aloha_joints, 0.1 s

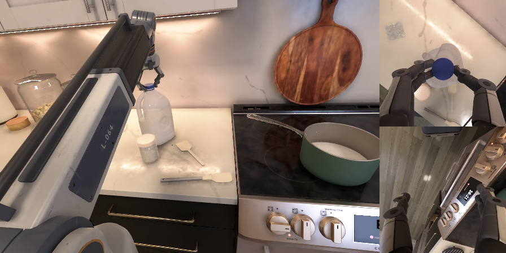R joints -14 102 227 0 -102 -76, 663 -14 161, 0 0 -100, 0 100 0, 126, tips 0 -75 146, 12 74 147, -12 74 147. L joints 64 110 191 -12 -91 122, 292 777 248, -5 37 -93, 99 14 0, 33, tips 0 27 145, 12 -23 146, -12 -23 146. Torso joints 679. Camera 213 7 483, 25 82 -51, 94 -34 -8
[1.112, 1.914, 0.191, -0.216, -1.589, 2.129, 0.26, 0.000, 0.027, 0.145, 0.012, -0.023, 0.146, -0.012, -0.023, 0.146, -0.250, 1.785, 0.227, 0.000, -1.786, -1.321, 1.00, 0.000, -0.075, 0.146, 0.012, 0.074, 0.147, -0.012, 0.074, 0.147, 0.679]

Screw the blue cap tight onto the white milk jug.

[1.134, 1.905, 0.183, -0.158, -1.554, 1.965, 0.14, 0.000, -0.003, 0.131, 0.012, 0.002, 0.136, -0.012, 0.002, 0.137, -0.251, 1.786, 0.228, -0.001, -1.788, -1.320, 1.00, 0.000, -0.075, 0.146, 0.012, 0.074, 0.147, -0.012, 0.074, 0.147, 0.678]
